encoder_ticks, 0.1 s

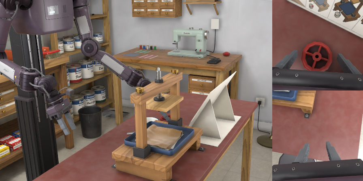R joints -27 4 13 109 -33 -56 10, 375 -259 905, 38 10 -92, 23 -97 0, 46. L joints 10 -3 26 50 6 -23 -7, 519 373 766, 51 24 -83, 42 -91 0, 110. Torso joints 941. Base. Camera 1296 -1240 1476, -49 82 -30, 86 51 -4
1739,2090,2197,3285,1672,1410,2162,46,2159,2012,2342,2616,2116,1789,1972,110,941,0,0,2048

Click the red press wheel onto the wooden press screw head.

1740,2090,2197,3285,1672,1410,2162,46,2211,2040,2346,2492,2112,1856,1981,110,941,0,0,2048
